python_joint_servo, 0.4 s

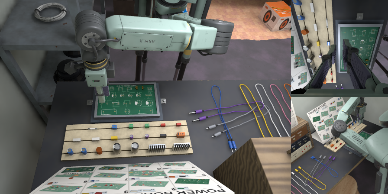R joints -33 115 77 95 64 100 9, 683 -164 156, 0 0 -100, -97 -24 0, 15. Torso joints 567. Base. Camera 1051 11 694, -59 -5 -81, -18 98 6
arm.servo_j([-0.577, 2.008, 1.341, 1.652, 1.110, 1.742, 0.164])
arm.gripper.move(0.015)
torso.move(0.567)
base.move(0.000, 0.000, 0.000)

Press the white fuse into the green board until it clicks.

arm.servo_j([-0.532, 1.976, 1.395, 1.617, 1.153, 1.712, 0.179])
